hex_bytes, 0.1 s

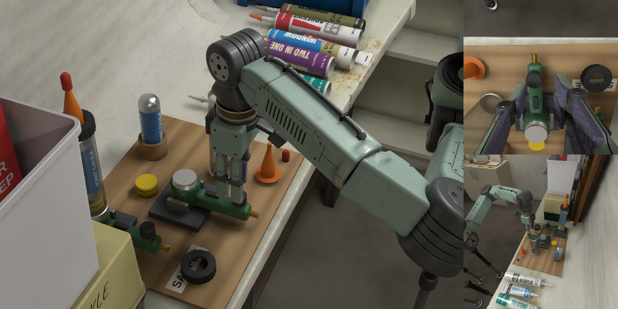R 8 759 777, -1 100 0, -42 0 -91, 36. Base. Camera 877, 0 67 74, 100 0 0

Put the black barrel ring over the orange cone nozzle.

7D791E82D8008008005E9800800800
